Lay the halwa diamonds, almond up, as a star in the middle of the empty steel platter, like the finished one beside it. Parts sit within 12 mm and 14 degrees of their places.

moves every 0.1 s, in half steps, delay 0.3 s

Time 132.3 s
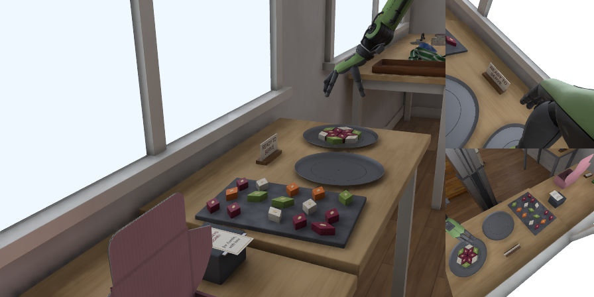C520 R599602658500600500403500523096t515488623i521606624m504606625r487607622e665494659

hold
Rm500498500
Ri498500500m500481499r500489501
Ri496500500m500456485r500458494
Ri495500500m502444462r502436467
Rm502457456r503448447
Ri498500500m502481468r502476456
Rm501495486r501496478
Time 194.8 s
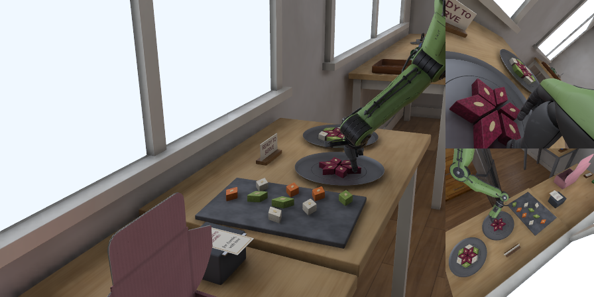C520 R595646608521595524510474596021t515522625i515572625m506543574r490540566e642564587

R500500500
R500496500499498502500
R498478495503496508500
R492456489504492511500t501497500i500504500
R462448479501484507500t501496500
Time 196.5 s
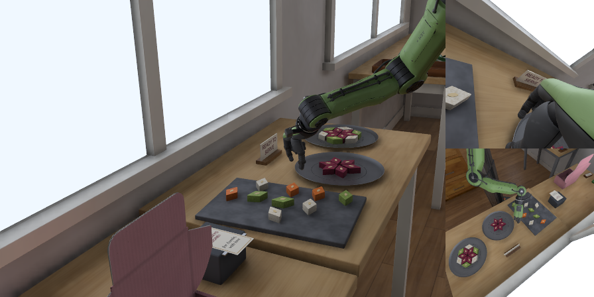C520 R542635588511599512456494590027t515518625i515576626m506543574r490540566e618572580

R431512472494472504500
R461508485496484503500
hold
hold
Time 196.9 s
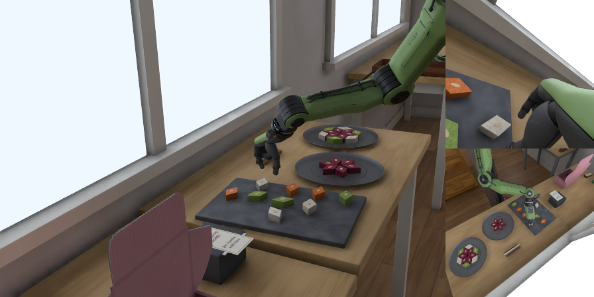C520 R524636581508599508438498578027t515518625i515576626m506543574r490540566e610575573

R502500501
R500504500
R500524500496500503500
R502544501493500505500t500505500i500496500
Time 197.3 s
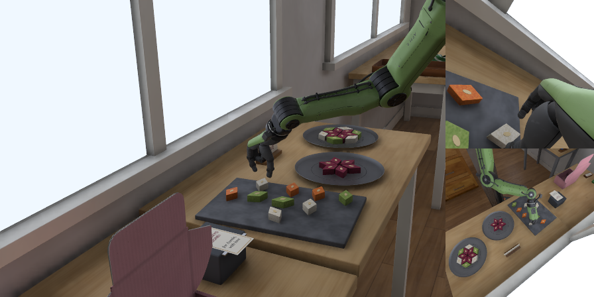C520 R521636580507599507435499576027t515518625i515576626m506543574r490540566e607576571

R504546502493500505500t500506500i500495500
R504532502495500506500t500506500i500495500
R502516501t500505500i500495500
R500506500499500502500t500505500i500495500
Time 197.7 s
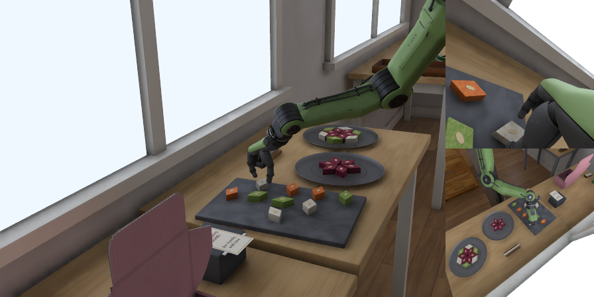C520 R521642580505600504435500576024t515520625i515574626m506543574r490540566e607577570

Rt500505500i500494500
Rt500503499i500497499
Rt500506498i500494498m500500497r500500498
Rr500500497
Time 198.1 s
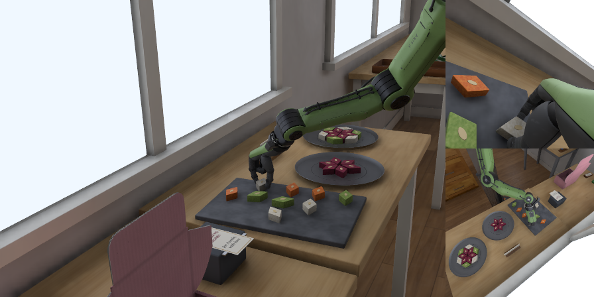C520 R521646580502600502434500575016t515525625i515569626m506543574r490540566e608578569

R501496498t501508499i501492499m500500497
R503476499504500497500m500500497r500500497
R510456503506504496500
R539448515508514502500m500500497r500501497
R572456527507524508500
R597472535505530512500t500507498m500500497
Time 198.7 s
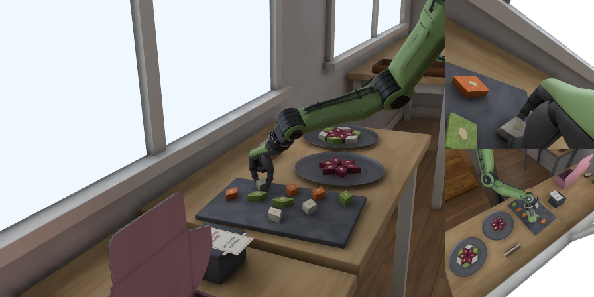C520 R521644580503600503434500576015t515526625i515569626m506543571r490540562e609578570

R606486535502532514500
R608496529500530513500
R608500525498528513500
R610502521496528512500
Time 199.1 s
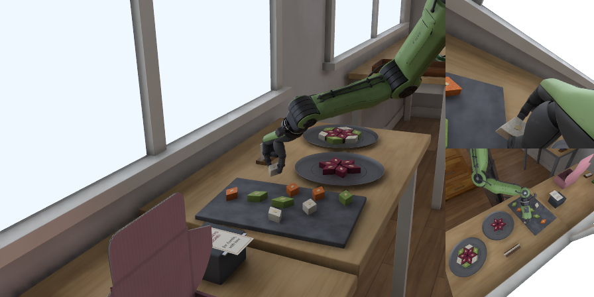C520 R534635585499600508446493584015t515526625i515568626m506543568r490541560e618572580

R612502518495528511500
R612502513495528511500
R611504511493530510500
R609510510491530509500
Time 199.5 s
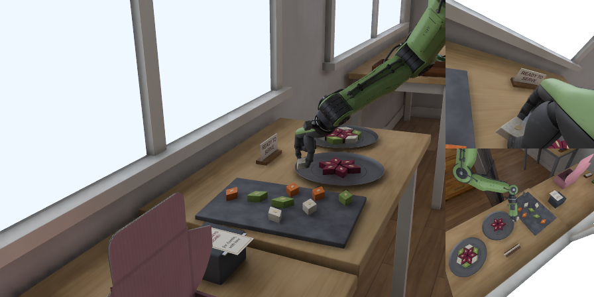C520 R556634591491599508465490593015t515526624i515568626m506543566r490541560e632560592

R606516508490530506500
R590522507489526504500
R571526506489520504500
R540518504493512501500
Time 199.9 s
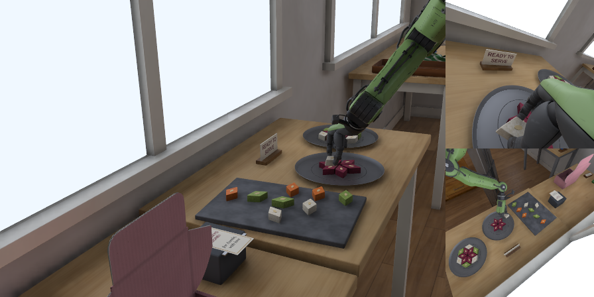C520 R578635594485599505486493599015t515526624i515568626m506543566r490541559e640547599

R515508501
hold
hold
R498526499501500494500
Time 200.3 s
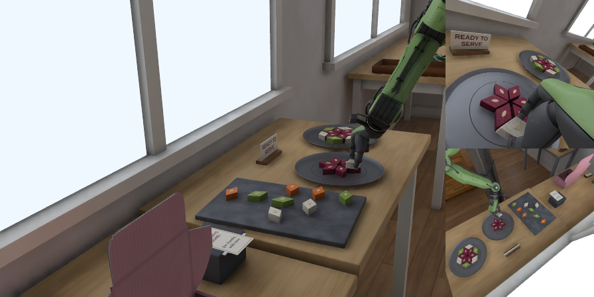C520 R593639595483598501500500600015t515526624i515568626m506543566r490541559e646543600

R498550499498500490500
R497550496498500490500
R499530497499500493500t501505499i500495499
Rt500502500i500498500
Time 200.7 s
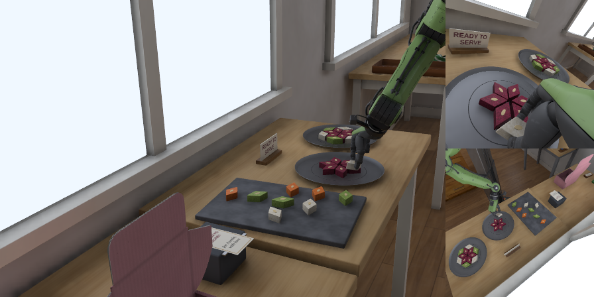C520 R593641595485599501501499600015t515526624i515568626m506543566r490541559e647545599

R500502500501500498500t500499500i500501500
R500498500506504492500t500498500i500502500
R498496499512508484500t500497500i500503500
R496496498514510480500t500497500i500503500
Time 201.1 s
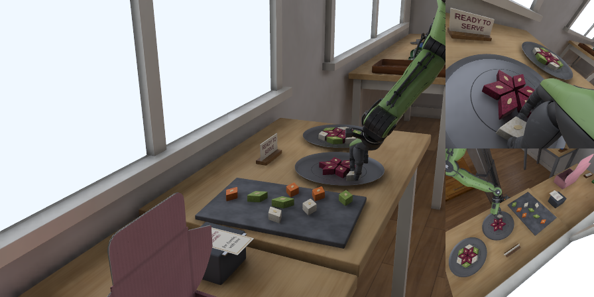C520 R593648595490599500501500600016t515525624i515569626m506543566r490541559e650554593

R496494498515512479500i500503500
R496494498514514476500t500499500i500501500m500500504r500499503
R497494496513514473500m500500506r500499505
R496496498512516472500m500500506r500499505
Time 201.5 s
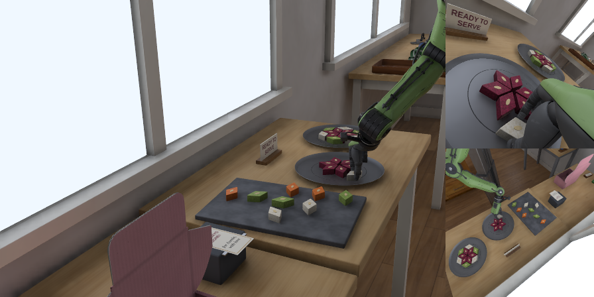C520 R593648595501600508506492599021t515522625i515572626m506543566r490541559e648561588

R496496498509518473500i500499500m500500502
R496496498509518473500m500500502r500500502
R497496501507518477500i500499499m500500502
R499496511505508485500
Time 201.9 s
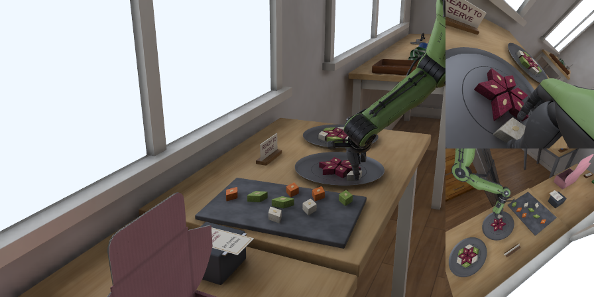C520 R593647595518597515513482598022t515521625i515573626m506543571r490540564e643568583

R499498520503498495500
R499498524502492501500
R501500521501492503500
hold
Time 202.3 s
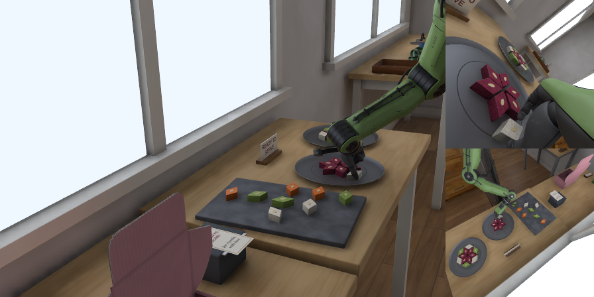C520 R593646595535592517520475595021t515521625i515572625m506543574r490540566e636574578

hold
hold
R502478496504498504500
R499456493504494509500t500496500i500504500
